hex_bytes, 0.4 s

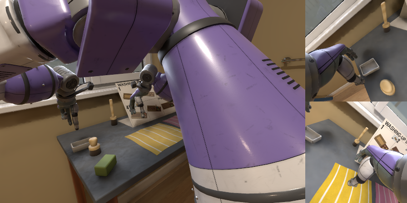R -94 211 725, 0 100 0, -61 0 79, 74, tips 15 2 124, 24 91 125, 7 91 125, -10 40 66. L -354 200 600, 0 100 0, 62 0 -79, 75, tips 15 -2 124, 24 -92 125, 6 -92 125, -10 -41 66. Base. Camera 329, -2 21 98, 100 8 0

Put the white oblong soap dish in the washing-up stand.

8008008008008008003A28008008008008008008008008008008008008E06C4A1C7EA7FD823387800800800800800800800800800800800800800800800
